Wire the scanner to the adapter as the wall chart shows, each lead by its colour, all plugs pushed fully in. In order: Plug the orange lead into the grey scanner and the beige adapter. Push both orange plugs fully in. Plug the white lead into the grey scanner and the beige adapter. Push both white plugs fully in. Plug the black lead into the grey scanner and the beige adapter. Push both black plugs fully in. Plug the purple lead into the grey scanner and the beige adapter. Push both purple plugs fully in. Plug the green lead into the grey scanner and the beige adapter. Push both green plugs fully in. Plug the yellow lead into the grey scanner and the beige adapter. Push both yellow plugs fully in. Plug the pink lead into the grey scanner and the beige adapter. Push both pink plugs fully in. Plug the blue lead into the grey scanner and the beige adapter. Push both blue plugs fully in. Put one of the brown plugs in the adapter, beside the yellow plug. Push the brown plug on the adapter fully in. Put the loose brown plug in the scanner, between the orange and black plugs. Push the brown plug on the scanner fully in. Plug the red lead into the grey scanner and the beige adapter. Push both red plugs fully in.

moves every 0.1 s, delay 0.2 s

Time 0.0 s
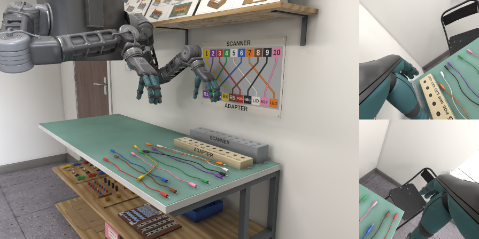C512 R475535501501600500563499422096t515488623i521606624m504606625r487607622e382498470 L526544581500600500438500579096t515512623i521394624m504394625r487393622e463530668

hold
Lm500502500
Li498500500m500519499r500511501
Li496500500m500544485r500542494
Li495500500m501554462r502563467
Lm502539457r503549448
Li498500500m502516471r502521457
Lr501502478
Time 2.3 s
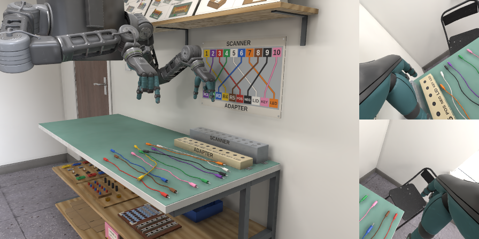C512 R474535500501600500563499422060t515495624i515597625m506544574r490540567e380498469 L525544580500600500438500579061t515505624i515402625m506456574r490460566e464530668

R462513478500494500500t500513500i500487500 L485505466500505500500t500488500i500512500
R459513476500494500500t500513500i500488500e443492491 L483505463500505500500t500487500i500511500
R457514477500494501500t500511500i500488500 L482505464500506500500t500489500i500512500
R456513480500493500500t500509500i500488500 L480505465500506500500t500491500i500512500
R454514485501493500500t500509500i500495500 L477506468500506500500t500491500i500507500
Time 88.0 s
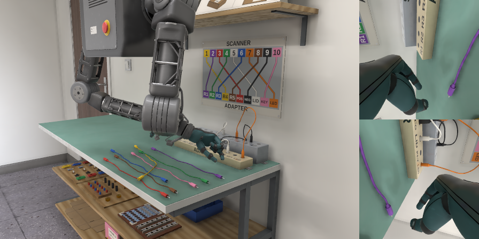C512 R535594521551558436578500562012t515528624i515566625m507544574r490540566e489539450 L471592603450557565421500439013t515473624i516434625m506456574r490460566e394539588

R500513499499502500500 L499514499500498500500
R500526498499504500500 L498528498500497500500
R501531498500505499500 L498533498500497500500
R500530499 L499532499500497500500
R500524500500502500500 L499526499
R500516500 L500517499
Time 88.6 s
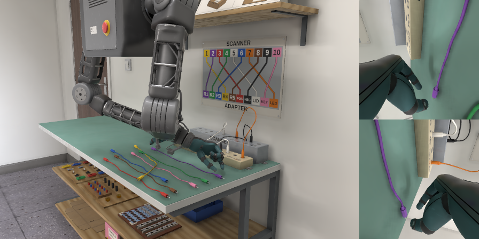C512 R535605520548557433582500558012t515528624i515566625m507544574r490540566e488540454 L470603602447557563424500435013t515473624i516434625m506456574r490460566e397540585

R500508500 L499508500
hold
Lt500499500i499500500
hold
Rt501504500i500496500 Lt501494500i501504500
Lt501495500
R499500500t501505500 Lt501495500i501504500
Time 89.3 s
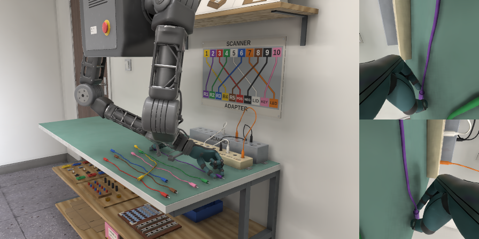C512 R535610521547557432582500557012t514528624i515566625m507544574r490540566e488541457 L470609602446557562424500435012t514472624i515434625m506456574r490460566e400541583

Rt501504500i501495500 Lt501495500i501505500
Rt501504500i501495500 Li501505500
Rt500504500i501494500 Lt501495500i501507500
Rt500504500i501492499 Lt500495500i501508500
Rt500504500i501492499 Lt500495500i501509499
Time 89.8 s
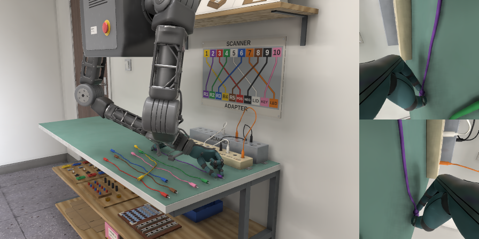C512 R535610521547557433582500557005t515534624i515563626m506544574r490540566e488541457 L471609602447557562424501435004t515466625i515437626m506456574r490460566e400541583

Rt500505500i501491499 Lt500499500i501509499
Rt500503499i501493498 Lt501495498i502510497
R498500499t501507497i502489496m500500498r500500498 L498501499t501490496i502514495m500500497r500500497
R497496500502500501500t502512495i503485494m500500497r500500497 L498497498498500499500t502486495i503517494
R497490504505501503500m500500497r500500497 L500492497496500497500i503516494m500500497r500500497
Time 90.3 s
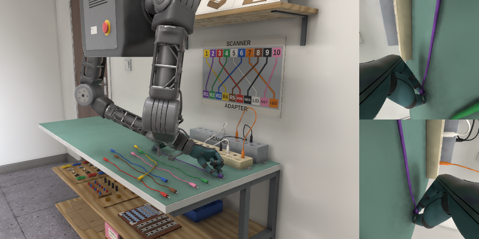C512 R535610521547557433582500557000t515536625i516559626m506544574r490540566e488541457 L471609602447557562424501435000t515463624i515440627m506456573r490459565e400541583

R497482514508501505500t501509497i501492497m500500497r500500497e501499496 L505483500494499494500t501489496i502513495m500500497r500500497
R499475525511502506500t501505499i500495499m500500497r500500497e509501500 L511474504491498490500t501493498i501509497m500500497e488495511
R500471535514502506500t501506498i500494498m500500497r500500497e512503508 L515468510488498487500t501494498i501507498m500500497r500500497e486493515
R500471543515502507500m500500497r500501498e507504516 L517466514486497485500t501493498m500500497r500499498e485492516
R500471546515502508500e503505522 L518465517484497484500
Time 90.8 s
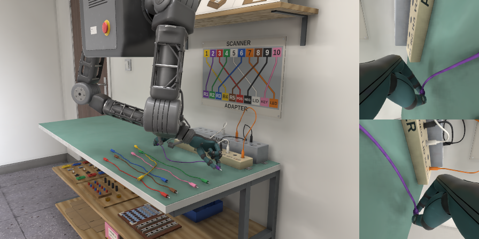C512 R534600531540571443584497555000t515536624i516558626m507544569r490540561e490541457 L475599603455573552426502433000t515464624i516441626m507456568r490459560e394539587

R501471547515503508500e511506524 L518465517484497483500
R501471547516503508500e512505526 L519467517485497483500
R502472546516502508500e507504527 L519471517485498483500
R501475547516502508500e512503528 L517478517485498483500
R501478548517503508500e515502529 L515485516485497483500
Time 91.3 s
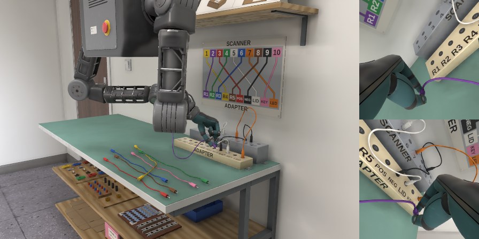C512 R534587554527589462587495550000t515536624i516558626m507544567r490541559e494544467 L485583610476593528430504429000t515464624i516441626m507456566r490459559e389536594

R502482549518503509500e521500527 L516488516484497483500
R501487550519503510500e530498525 L515490516484497483500
R502489551520503510500t501507498i501493498r500501499e533496524 L515490516485497483500t501492498i501508498
R503490551520503510500t501508498i501491498m500500498e528495523 L515491515485497483500
R502491550520503510500t502510497i502490497r500501498e519494523 L515492515484497483500t501493498
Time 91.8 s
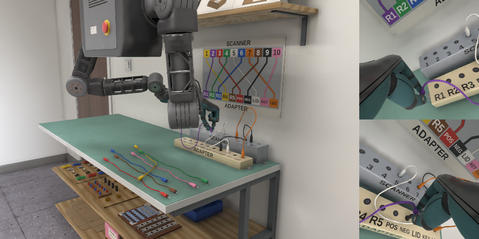C512 R534577582510599493590494543000t515536624i516558626m507544567r490541559e504544482 L494576617506600499434503425000t515463624i516441626m507456566r490459559e384531600

R502491551521504510500t502511497i502489496m500501497r500501498e510494522 L515493516485498483500
R502491551521504510500t502512496i502488495e512493522 L513499514487498485500
R502493550520503510500r500500499e509494522 L510508511489498487500t502491497i502510497r500499499
R502499546519503509500i502488496m500500499e506494520 L508519507492498490500t501492497i501508497m500500499
R501507541517503508500t501512496r500500499e508493517 L505527506494499493500
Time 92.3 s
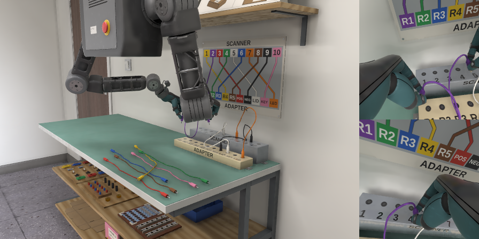C512 R534572611492595529593496536000t515536624i516558626m507545564r490543557e514541496 L503573624535590474438501421000t515463625i516441627m507456566r490458559e381528604

R501517532513502507500e510493514 L504531503495499495500t501493498
R502523524510502505500e512493511 L503530503497499496500m500500501r500501501
R501522516507501503500e513493508 L502524501498499498500
R501516509505501502500e511494505 L501515501499500499500
R501509504e507497502 L501507501499500499500
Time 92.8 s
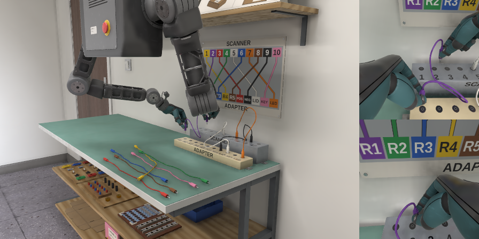C512 R534579631482583553595500532000t515537624i516558626m507545563r490543556e520536506 L506588626545583466440499420000t515464624i516441626m507456566r490458559e383530603

Rt501510497i501489496
Rt501506499i501493498
Rt501505499i501494498m500500501r500500501
Rm500499502r500499502
Rm500499503
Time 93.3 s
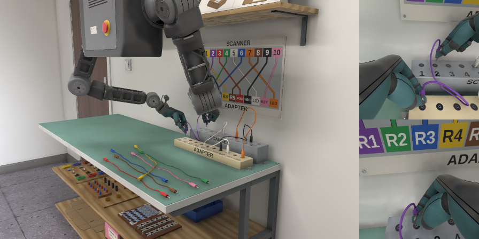C512 R534582632482582555595501531001t515536624i516558626m507545563r490543556e522535507 L507590626546582465440499420000t515464624i516441626m507456566r490459559e384530603

Rr500499502
R498504500 L500504497
R496507500 L499507495
R497508500 L499508496
R499506500 L500506499
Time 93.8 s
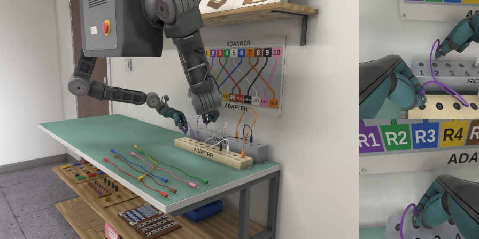C512 R534583632482582555595501531000t515536624i516558626m507544566r490542559e521535507 L507592625546582465440499420000t515464624i516441626m507456566r490459559e384531602

R500504500 L501504500
R500503500 L500503500
R499503500 L499503500
R500502500
R500501500 L500501500
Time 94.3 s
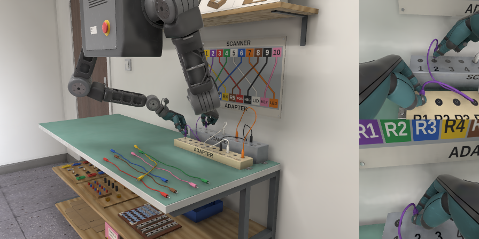C512 R533586632482582555595501531000t515536624i516558626m507544566r490542559e521535507 L506594625546582465440499420000t515464624i516441626m507456566r490459559e385531601

Lt502492498i501507498
hold
hold
R500501500t501508497i501493498 L500502500t501491497i501509497m500500499
R500503500t501509497i501492498m500500499r500500499 L500503500t501490497r500499499
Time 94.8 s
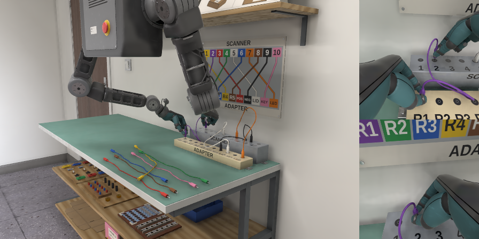C512 R533586632482582555595501531000t516536624i516558626m507544566r490542559e521535507 L506594625546582465440499420000t516463624i516441626m507456566r490459559e385531601

Rr500501499 Lm500499498
Rr500501498 Lt501489497i502511497r500499498
Rt501509497i502489496m500501498 Lt501487496i502513496m500500498
Rt501511497i502488496 L499501499t501486495i503515495
Rt501513496i502486495 Lt501485494i503517494m500500499r499500499
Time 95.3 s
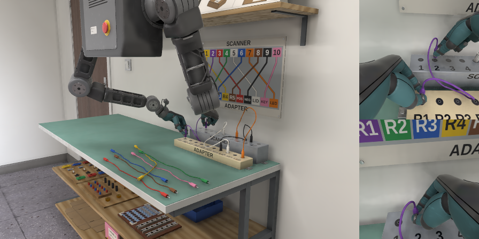C512 R533586633482582555595501531000t516537624i516559626m507544565r490543557e520535507 L507595625546582465440499420000t516462624i516441626m507455565r490457557e385531601

Rt501515495i502485495r500500499 Lt501483494i503519493
Rt501516494i503483494 Lt501483493i503520492
Ri503482493 Lm500500499
Rt501516494
L500501499t500488496i500514495
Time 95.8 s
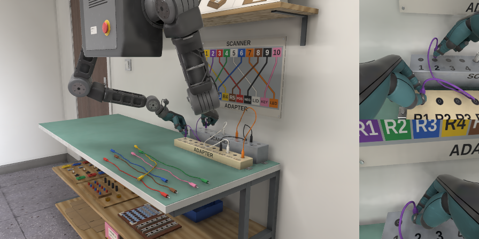C512 R533586633482582555595501531000t516537624i516558626m507545563r490543556e520535507 L506595625546582465440499420000t516462624i517441626m507455563r489457556e385531601

Lt501486495i501516494
Lt502484495i502518494
R499502499 Lt502482493i503519493
hold
hold
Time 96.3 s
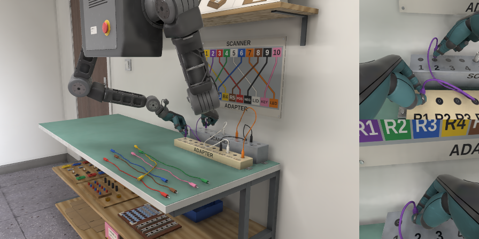C512 R533586633482582555595501531000t516537624i516558626m507545563r490543556e520535507 L506595625546582465440499420000t516462624i517441626m507455562r489457556e385531601

Lt502483494
hold
R499502498500500498500 L499502499501500500500
R498502498501500497500 L498502499502500499500
R498504498501500498500 L497504498
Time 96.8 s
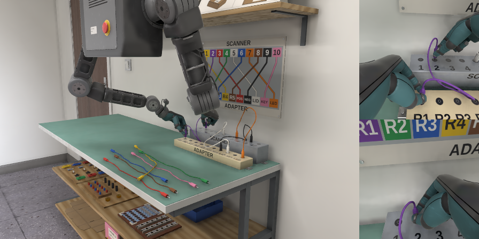C512 R533586632482582555595500531000t516537624i516558626m507545563r490543556e520536507 L506595625546582465440500420000t516462624i516441626m507455562r489457556e385531601

R499505498500500499500 L498505498
R500506499 L499506499
R499507498 L499507498
R499504499
hold
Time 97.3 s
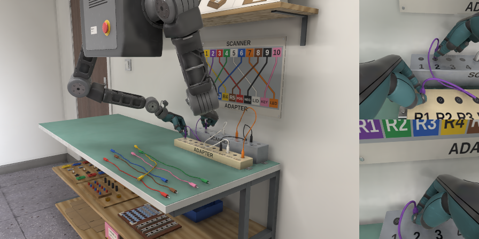C512 R533588632484582556595497531000t516537624i516558626m507545563r490543556e520536507 L506596625547582467440502420000t517462624i516441626m507455562r489457556e384531600

R500502499 L499503499
R499501499 L499501499
Lt500483493
R499501500
hold
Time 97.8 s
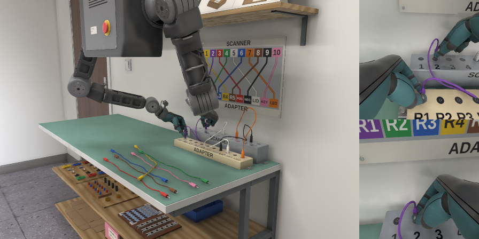C512 R533588632484582556595497531000t516537624i516558626m507545563r490543556e519536507 L506596625547582467440502420000t516462624i516441626m507455562r489457556e384532600

hold
R501501500t499512495i502487495 L501501500t501487496i503515495
R501500500t500504499i501495499 L501500500t500496499i501505499
Rt500499500i500501500 Lt500501500i499499500
Rt500497500i499503500 Lt500503500i499497500
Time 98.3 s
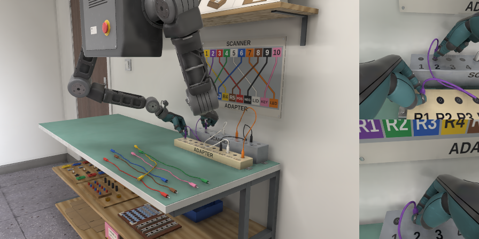C512 R533588632484582556595497531000t516537624i516558626m507545563r490543556e520536507 L506596625547582467440501420000t516462624i517441626m507455562r489457556e385532600

Rt500496500i499504500 Lt500505499i499495499
Lt499506500m500501505r500502504
R500495501500500501500i500503500m500500502r500499502 L501496500t499504500i499498499m500501504r501501505
R499491502i500501499m500501504r500499505 L501493500i500501500m500501507r501501505
R500490502499500501500m500500505r500499505 L501491500499500501500m500500504r500501506
